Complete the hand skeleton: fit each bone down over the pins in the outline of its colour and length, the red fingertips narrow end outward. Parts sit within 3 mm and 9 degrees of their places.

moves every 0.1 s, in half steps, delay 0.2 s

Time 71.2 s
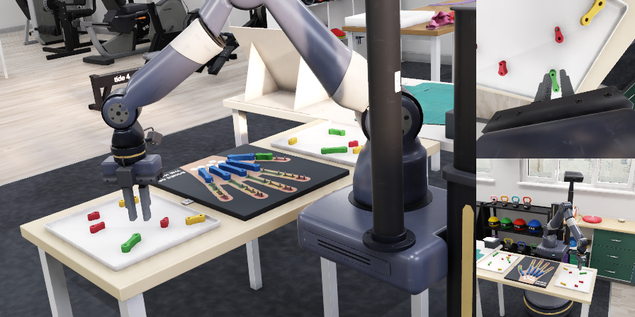C518 R434629561501600501596500473019e499517559

R494514489
R500506498
R502502500500500500500
hold
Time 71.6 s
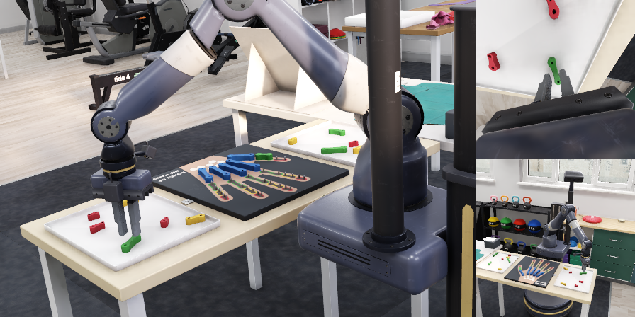C518 R431633557500600500594500467019e496520557

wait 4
R502498502
hold
hold
hold
R502508500
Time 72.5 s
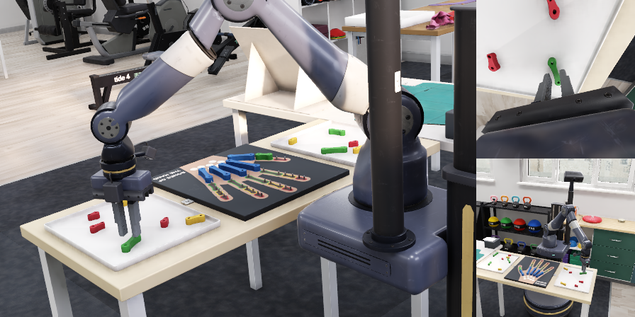C518 R431633557500600500594500467019e496520558

R502520500
R502526500
R502522500
R502512500
hold
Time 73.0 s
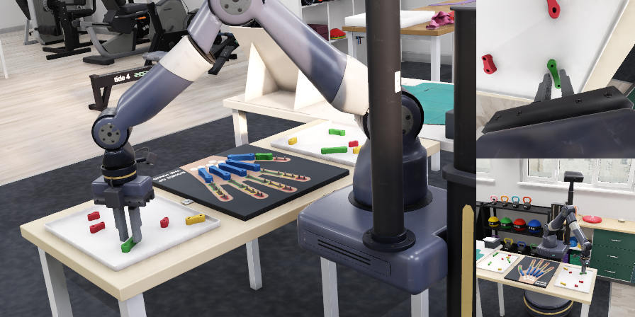C518 R431637557501600500594500467019e494523557

hold
R502498500500500500481
hold
hold
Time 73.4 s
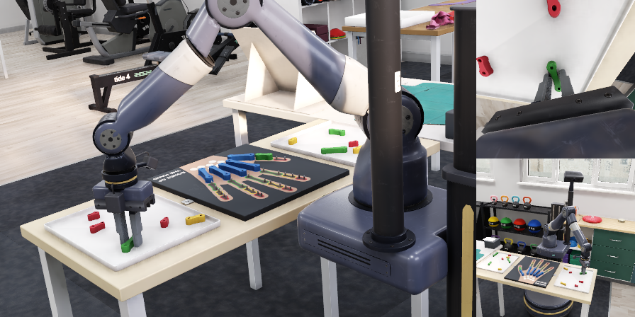C518 R431638557501600500594500467019e493523557

hold
hold
hold
R502486500
R504472501
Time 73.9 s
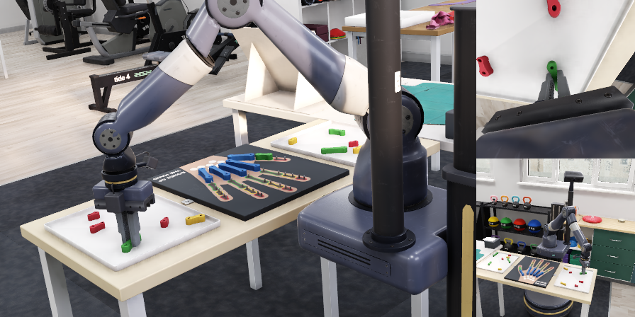C518 R431638557501600500594500467010e493523557

R506460503500498500500
R510456512500496500500
R529460531500488500500
R548466553500478500500
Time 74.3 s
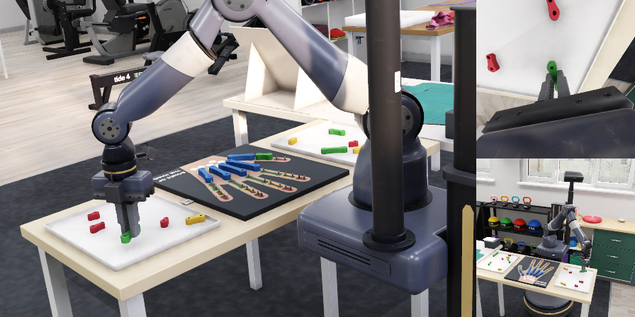C518 R432631558501600500595500468010e497519558

R562480567500470500500
R569494574500466500500
R572498579500466500500
R574498579500466500500
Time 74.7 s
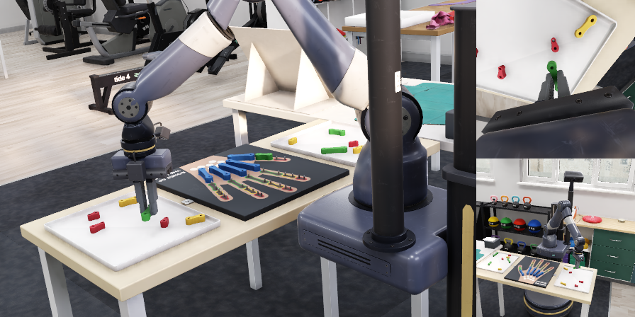C518 R445627571500600500599500488010e506511564

R574498581500466500500
R574498581502466500500
R572498579502466498500
R574500579500464498500
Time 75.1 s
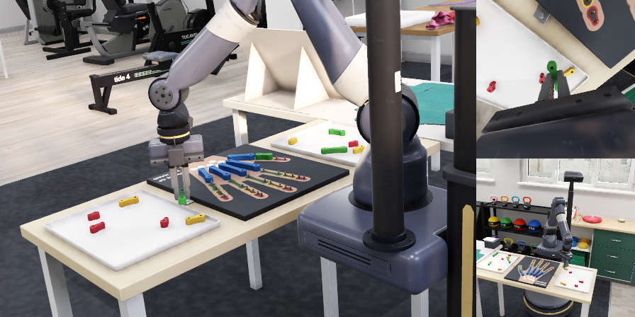C518 R460627588500600500599500513010e516506572

R572500579500466500500
R572498579502466500500
R572498579502466500500
R572498579500466498500
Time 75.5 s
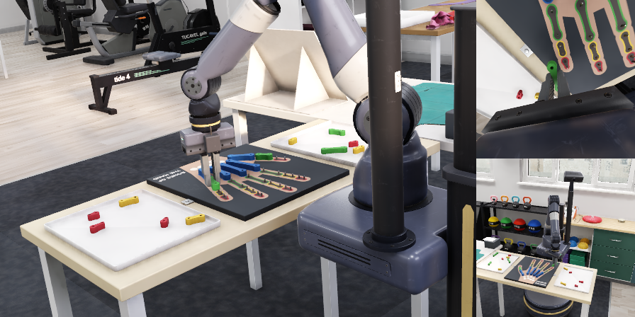C518 R476627605500600500592500539010e524503579

R572498579500466498500
R574500581502466500500
R574504579502466500500
R570508577500466498500
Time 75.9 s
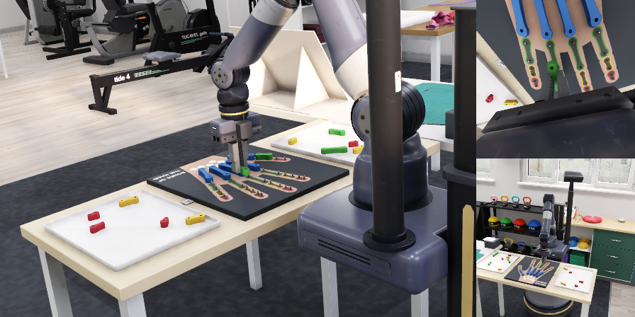C518 R492627621500600500580500561010e531502586

R560516567500470498500
R546520552500478500500
R526516529502488500500
R511512510
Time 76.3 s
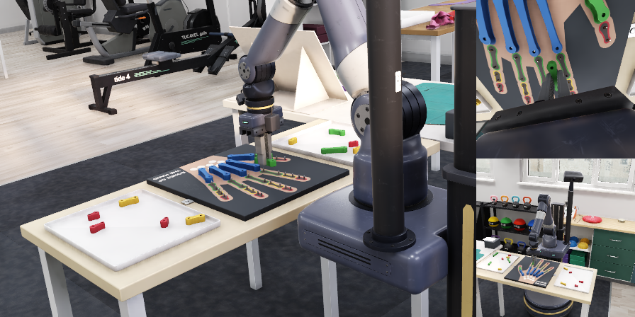C518 R505630635500600499565501576010e535504595

hold
R500502500500500500500
hold
hold
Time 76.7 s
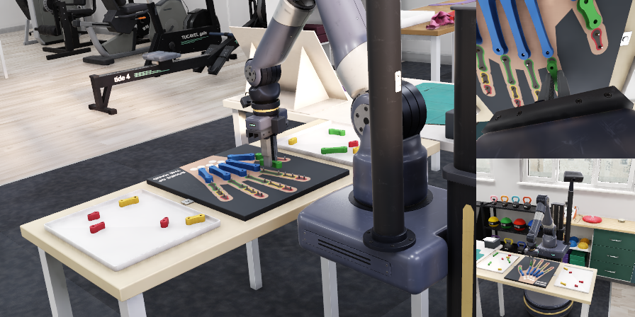C518 R506632636500600500563500577010e535505596

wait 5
R500504498
R500510500
R500514500
R500514500
